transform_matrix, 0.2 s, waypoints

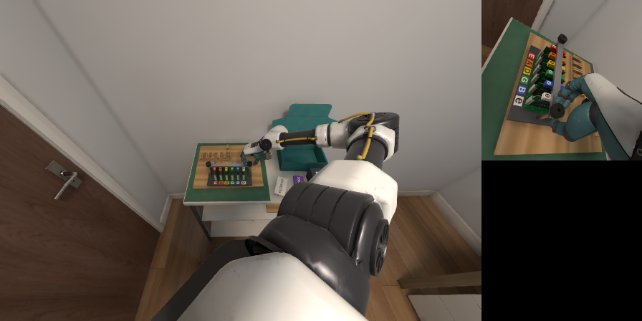R 363 -481 122, 0 -1 -100, 90 43 -1, 26, tips 15 26 124, 24 68 125, 6 67 125, -10 41 65, -22 39 59. Base. Head -47 49. Camera 43 -63 754, 44 -48 -76, -74 -68 0
matrix: -0.427 0.904 -0.003 0.363 0.904 0.427 -0.006 -0.481 -0.004 -0.006 -1.000 0.122; gripper: 0.026; thumb: 0.015 0.026 0.124; index: 0.024 0.068 0.125; middle: 0.006 0.067 0.125; ring: -0.010 0.041 0.065; little: -0.022 0.039 0.059
base: 0.000 0.000 0.000
head: -0.827 0.862

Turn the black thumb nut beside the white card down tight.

matrix: -0.516 0.856 -0.001 0.362 0.856 0.516 0.000 -0.479 0.000 -0.001 -1.000 0.122; gripper: 0.025; index: 0.024 0.067 0.125; little: -0.021 0.039 0.059
